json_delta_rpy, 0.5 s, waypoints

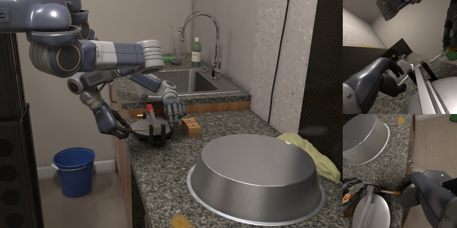R 261 104 75, 69 38 -62, 3 -87 -50, 10, tips 15 34 124, 25 58 126, 6 60 125, -10 43 56, -22 42 51. L 433 115 74, 2 -70 -72, -3 72 -70, 26, tips 15 -26 124, 24 -68 126, 7 -68 125, -10 -40 66, -21 -39 59. Base. Camera 215 -1152 617, 15 92 -36, 99 -16 1

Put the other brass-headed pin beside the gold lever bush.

{"right": {"position": {"x": 7.5, "y": 1.1, "z": 1.2}, "rotation": {"roll": 0.4, "pitch": -1.2, "yaw": -1.7}, "grip": 0.00, "thumb": {"thumb_x": 4.3, "thumb_y": 21.0, "thumb_z": -8.0}, "index": {"index_x": -4.0, "index_y": -13.0, "index_z": -5.0}, "middle": {"middle_x": -0.9, "middle_y": -9.3, "middle_z": -4.2}, "ring": {"ring_x": -0.1, "ring_y": 0.3, "ring_z": -0.2}, "little": {"little_x": 0.3, "little_y": 0.0, "little_z": 0.0}}, "left": {"position": {"x": -4.5, "y": -0.1, "z": -0.1}, "grip": 0.10, "thumb": {"thumb_x": 0.1, "thumb_y": -6.4, "thumb_z": 0.0}, "index": {"index_x": 0.1, "index_y": 11.8, "index_z": -0.5}, "middle": {"middle_x": 0.0, "middle_y": 9.0, "middle_z": 0.1}, "ring": {"ring_x": 0.0, "ring_y": 0.4, "ring_z": -0.3}, "little": {"little_x": 0.2, "little_y": 0.1, "little_z": 0.0}}}
